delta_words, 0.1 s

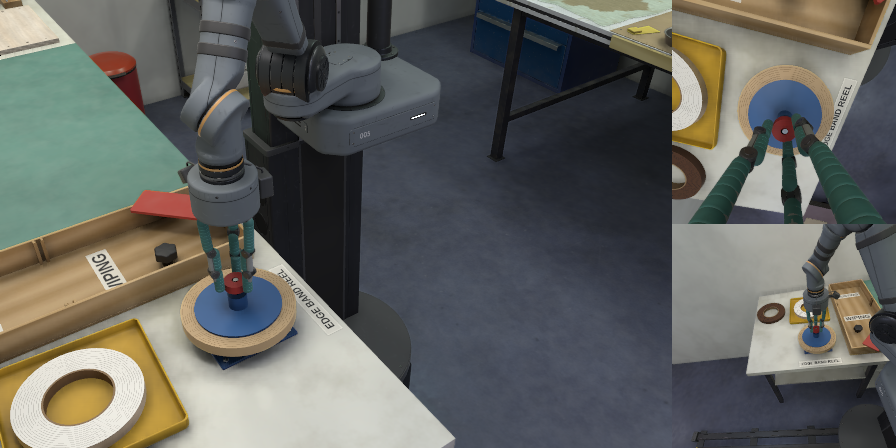R -162 723 805, 0 100 -1, 1 1 100, 35. Base. Camera 833, 0 61 80, 100 0 0

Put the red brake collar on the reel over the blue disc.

R right 1 down 4 away 2 tipaway 0 close 13 B500500500
